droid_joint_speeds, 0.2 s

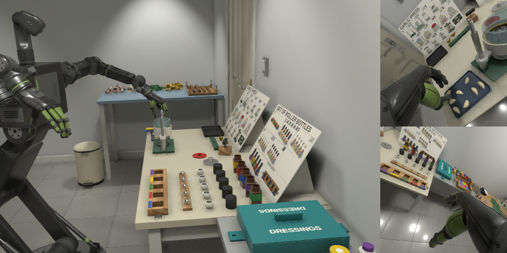R joints 120 99 -92 122 -94 82 -157, 364 -425 313, -1 0 -100, 100 0 -1, 96, tips 15 -12 123, 21 106 124, 4 106 125, -13 107 122, -28 104 102. L joints 43 95 -62 100 76 -36 22, 425 527 119, 0 1 -100, -99 -13 0, 25, tips 15 -27 124, 24 -67 125, 7 -66 125, -10 -40 66, -21 -39 59. Torso joints 436. Base. Camera 965 -1310 597, -18 94 -28, 98 18 -3

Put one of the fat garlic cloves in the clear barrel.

[0.00, 0.00, 0.00, 0.00, 0.00, 0.00, 0.00, 0.00, 0.000, 0.000, 0.000, 0.000, 0.000, 0.000, 0.000, 0.000, 0.000, 0.000, 0.000, 0.000, 0.000, 0.000, 0.000, -0.10, -0.18, -0.09, -0.41, 1.00, 0.31, -1.63, 0.74, 0.000, 0.000, 0.000, 0.000, 0.000, 0.000, 0.000, 0.000, 0.000, 0.000, 0.000, 0.000, 0.000, 0.000, 0.000, 0.000, 0.000, 0.000, 0.00]
